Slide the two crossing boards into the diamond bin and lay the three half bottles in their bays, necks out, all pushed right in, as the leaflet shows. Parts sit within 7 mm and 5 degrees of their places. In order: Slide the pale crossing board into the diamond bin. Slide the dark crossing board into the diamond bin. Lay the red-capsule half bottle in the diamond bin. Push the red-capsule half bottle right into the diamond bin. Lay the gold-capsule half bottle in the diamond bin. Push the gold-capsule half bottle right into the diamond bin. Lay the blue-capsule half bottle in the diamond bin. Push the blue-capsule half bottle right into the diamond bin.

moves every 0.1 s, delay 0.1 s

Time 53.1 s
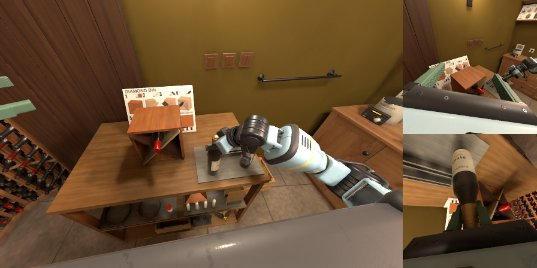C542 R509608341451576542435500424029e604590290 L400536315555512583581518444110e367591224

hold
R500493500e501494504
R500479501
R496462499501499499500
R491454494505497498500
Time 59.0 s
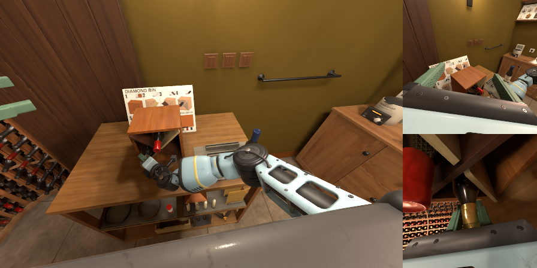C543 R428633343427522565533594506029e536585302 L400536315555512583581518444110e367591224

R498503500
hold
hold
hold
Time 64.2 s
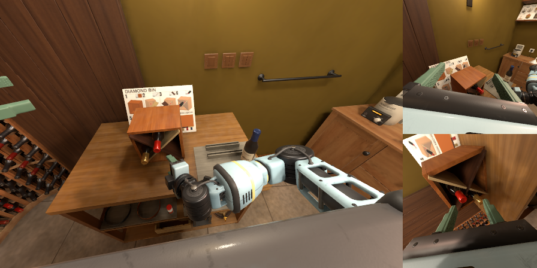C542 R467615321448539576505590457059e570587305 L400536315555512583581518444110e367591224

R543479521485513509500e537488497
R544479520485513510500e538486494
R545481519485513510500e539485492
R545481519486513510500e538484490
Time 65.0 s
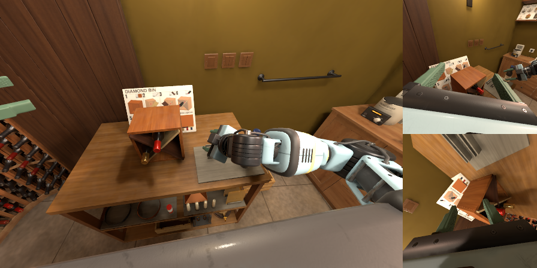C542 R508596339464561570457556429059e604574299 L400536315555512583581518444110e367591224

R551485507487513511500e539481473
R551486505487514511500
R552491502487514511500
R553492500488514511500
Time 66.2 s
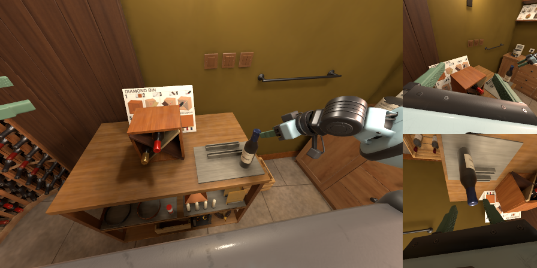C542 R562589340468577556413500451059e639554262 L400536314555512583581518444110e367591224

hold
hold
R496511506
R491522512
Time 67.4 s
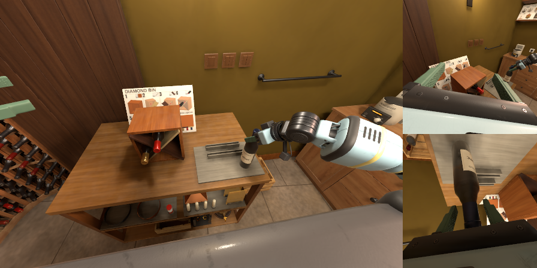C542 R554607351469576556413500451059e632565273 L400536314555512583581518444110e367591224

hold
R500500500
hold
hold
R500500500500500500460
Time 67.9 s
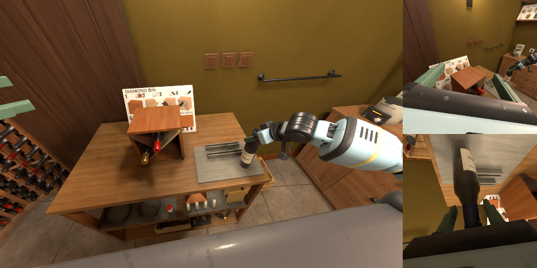C542 R554608352469576556413500451059e632565274 L400535314555512583581518444110e367591224

R500500499500500500460
R500500499500500500460
R500500500500500500463
hold
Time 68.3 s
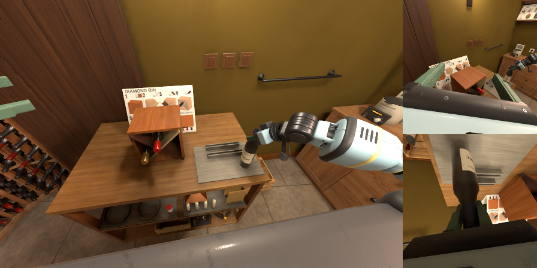C542 R554608352469576557413500451030e632565274 L400536314555512583581518444110e367591224

hold
R500498500
R500486500
R499470500500499499500
R493455499503497497500
R486453496505495494500
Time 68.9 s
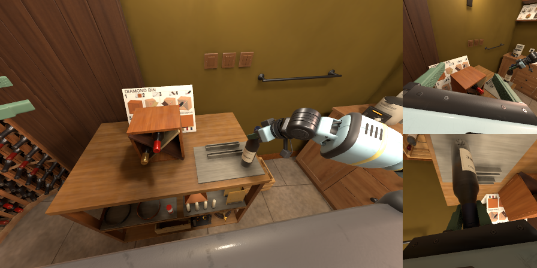C543 R554603352469577556413500451030e632564274 L400535314555512583581518444110e367591224

R477465495508493492500
R472480495510491490500
R469494494510490488500
R469499493510490488500e481505521
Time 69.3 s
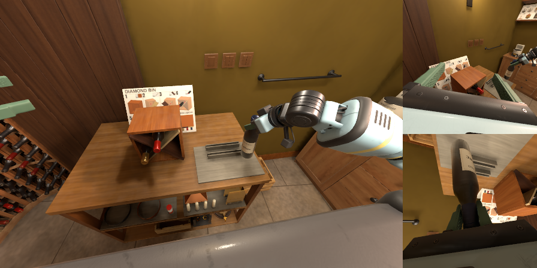C542 R545589350472575561419516443030e627563281 L400535314555512583581518444110e367591224

R468504492510490489500e481506519
R469506492511490489500e480509518
R469509491511490489500e479511517
R469510490511490489500
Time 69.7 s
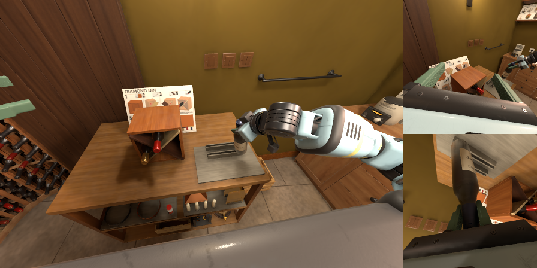C542 R532591348475569568433539437030e619566290 L400536315555512583581518444110e367591224

R469510489511490490500
R469512488511490489500
R470512486512490490500
R470512484512489490500
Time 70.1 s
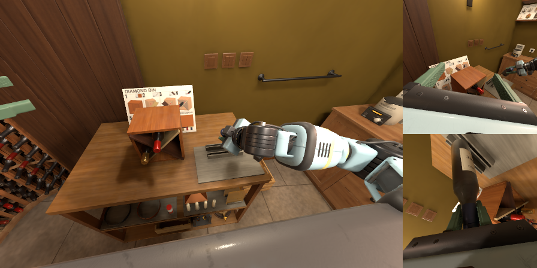C543 R519596343475561575450559436030e609572296 L400536315555512583581518444110e367591224

R471514482512489490500
R472514481513489490500e478513507
R473515478513489491500e479513506
R474515476512489491500e480513504
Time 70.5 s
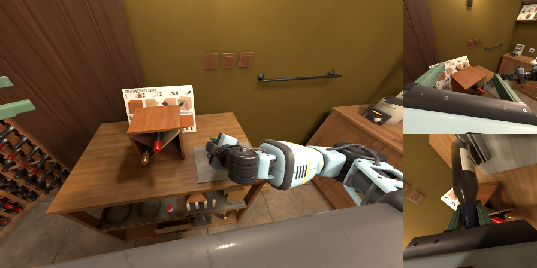C543 R506603336469551581470575441030e599579299 L400536315555512583581518444110e367591224

R475516473512488491500e480515502
R477515472513488491500e481514501
R478517471512488491500
R479515471512488491500
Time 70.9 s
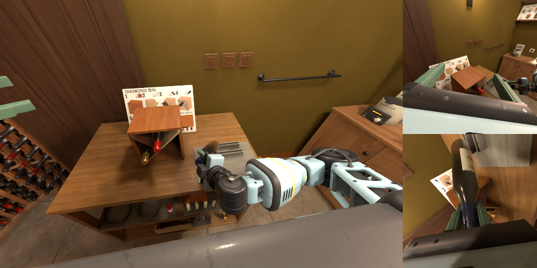C543 R495610325460541582490587452030e591585300 L400536315555512583581518444110e367591224

R480516470512488491500
R480516470512488491500
R480515472513487492500e481508501
R479515474513487492500
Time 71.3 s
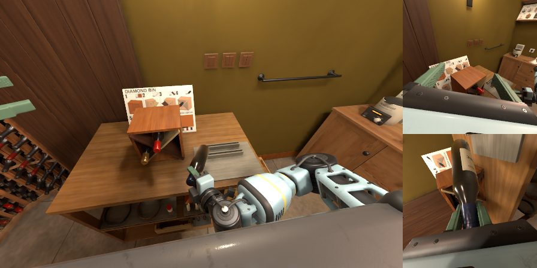C543 R486617312450533580508594467030e584591300 L400536315555512583581518444110e367591224

R479514479513487492500
R478514483512488492500
R477513490513488492500
R477513494513488493500e481496505
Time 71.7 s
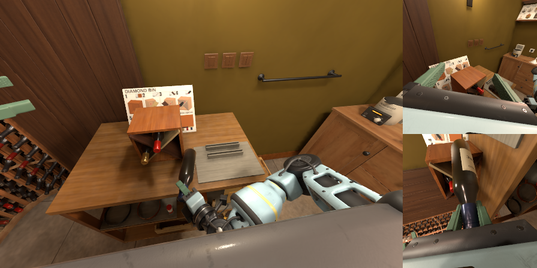C543 R479623303439527574522596483030e577593300 L400536314555512583581518444110e367591224

R480510499512490494500
R484507502509492495500
R491504502506496497500
hold
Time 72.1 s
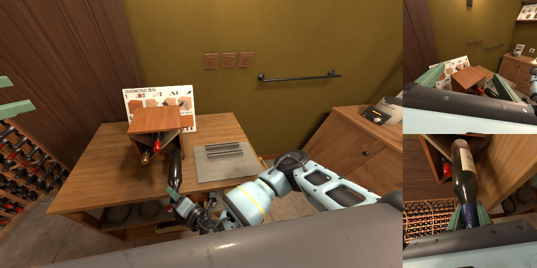C543 R468630301428523566533594503030e570591303 L400536315555512583581518444110e367591224

R500498500503500501500
hold
R500498500
R500498500503500500500
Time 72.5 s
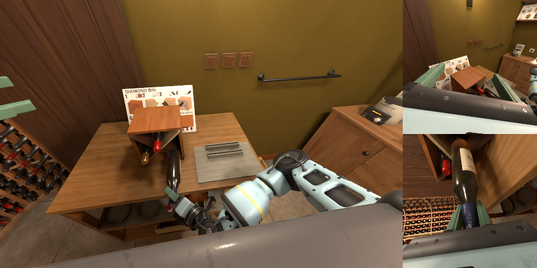C543 R468630302428522565533594505030e570591303 L400536315555512583581518444110e367591224

hold
R500498501
R499498509
R498498517503499501500
R497498521
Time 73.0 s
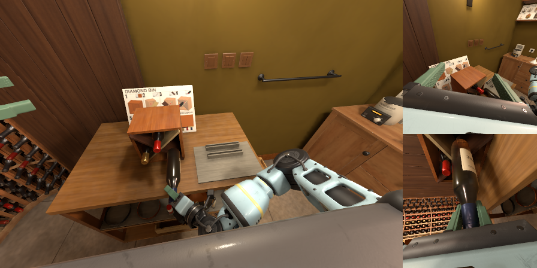C542 R467630304427522565534594505030e570591303 L400536315555512583581518444110e367591224

R497499521504499500500e499492505
R497499524e498490506
R496498529e499490505
R495498535e499491504
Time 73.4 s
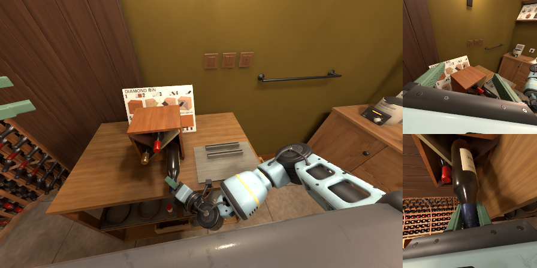C543 R465631314426522564534594507030e571586305 L400536315555512583581518444110e367591224

R494498540503500501500e497491505
R494498543e496491505
R494498544e494493504
R494497543e492495503
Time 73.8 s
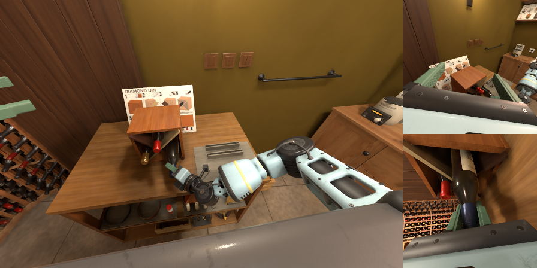C543 R462631331426521563533594507030e570581307 L400536315555512583581518444110e367591224

R495499540e491497502
R497501532
R501505522
R504509512
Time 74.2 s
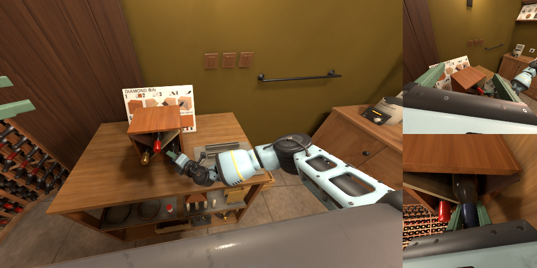C543 R460632347426521563533594508030e567579309 L400536315555512583581518444110e367591224

R504508506
R503505502
R501501501
R500500500503500500500
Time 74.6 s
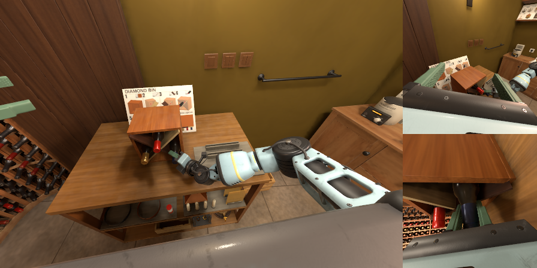C543 R462635349426521564533594508030e567582308 L400536315555512583581518444110e367591224

R500499500
hold
hold
R500500500501500500520
hold
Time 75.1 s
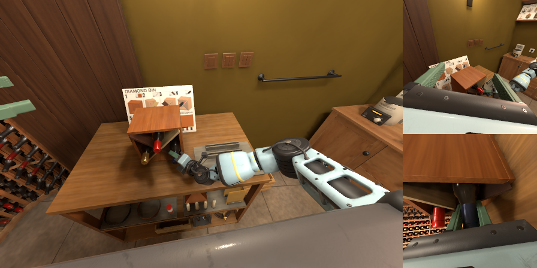C543 R462636350426520564533594509030e567582308 L400536315555512583581518444110e367591224

hold
hold
R501500494
R503500482
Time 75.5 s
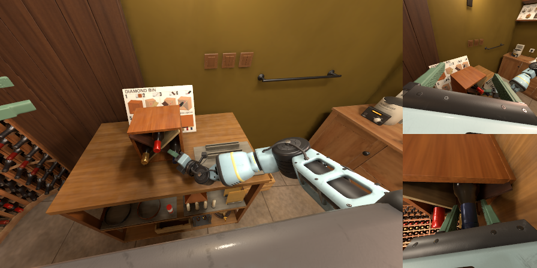C542 R462635350426520564533594509050e567582308 L400536315555512583581518444110e367591224

R505501472e506502499
R505500466e507503498
R505499467e506504497
R504501472e505505497
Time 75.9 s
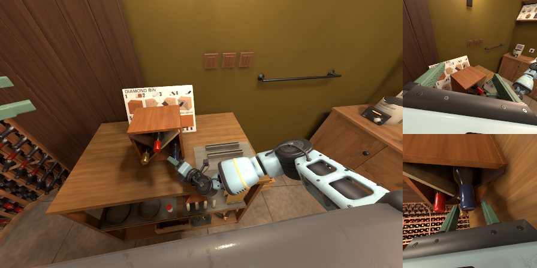C542 R464635337426520564533594509050e569583307 L400536315555512583581518444110e367591224

R503500482
R501500491
hold
hold
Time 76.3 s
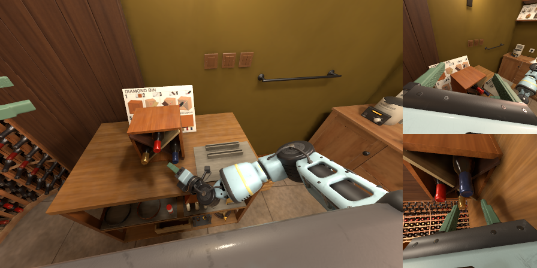C542 R465635330426520564533594509050e571585306 L400536315555512583581518444110e367591224

hold
R500500500500500500460
R500500500500500500460
R500500500500500500460
R500500500500500500473
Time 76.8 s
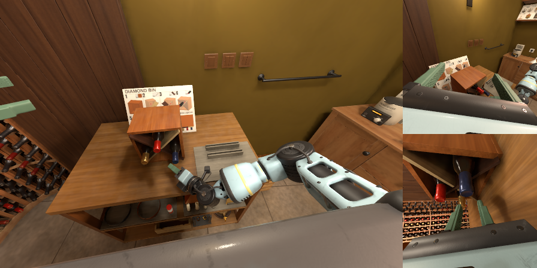C542 R465635330426520564533594509027e571585306 L400536315555512583581518444110e367591224

hold
hold
R501499501
R504497505
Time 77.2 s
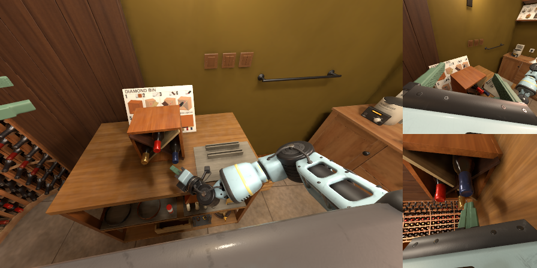C542 R465635330426520564533594509000e571585306 L400536315555512583581518444110e367591224

R507495511
R504495517
R500497520
R498499517
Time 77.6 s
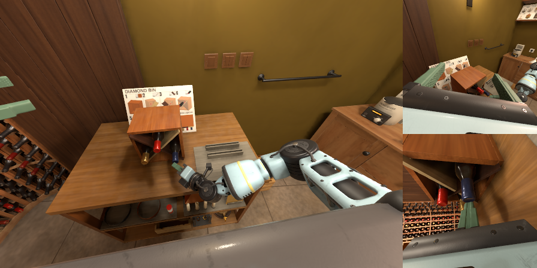C542 R467634335426520564533594509000e573583307 L400536315555512583581518444110e367591224

R499499516e496495502
R499499510
R500499506
hold
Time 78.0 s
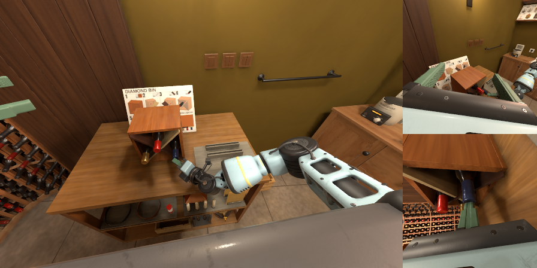C542 R466634340426520564533594509000e572582308 L400536315555512583581518444110e367591224

hold
hold
R502499491501501500540
R504499480501501500540
R504498471500500500540
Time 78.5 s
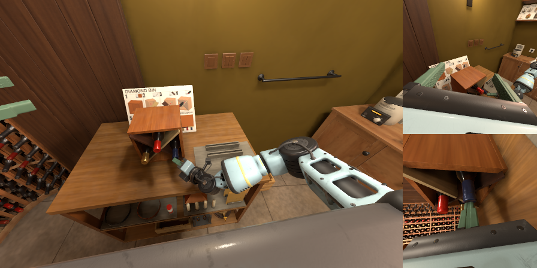C542 R466634339426519565533594510000e572582307 L400536315555512583581518444110e367591224

R505495468500500500540e505503499
R505493467500500500534e504502499
R505492468e504503498
R504491472e503503498
